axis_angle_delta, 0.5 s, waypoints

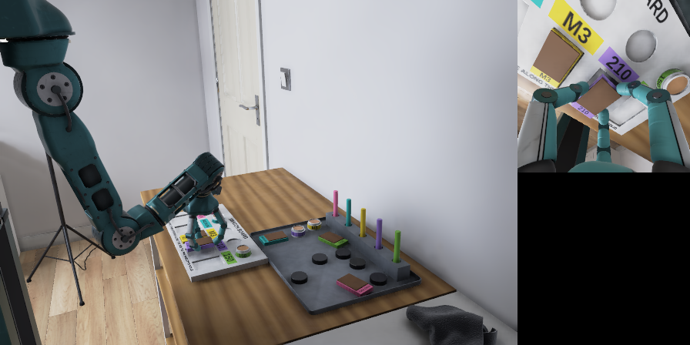R 378 162 46, 0 -1 -100, 23 -97 1, 49, tips 0 -34 152, 27 16 151, -29 16 152. Base. Camera 170 -941 618, 31 89 -32, 94 -34 -6

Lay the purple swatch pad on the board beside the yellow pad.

position: 0.3 0.2 -0.8; rotation: 0.13 0.00 0.99 3.9; gripper: 3.5; thumb: 0.0 1.5 -0.4; index: -1.1 -1.0 -0.5; middle: 1.3 -1.3 -0.6
base: 0.0 0.0 0.0
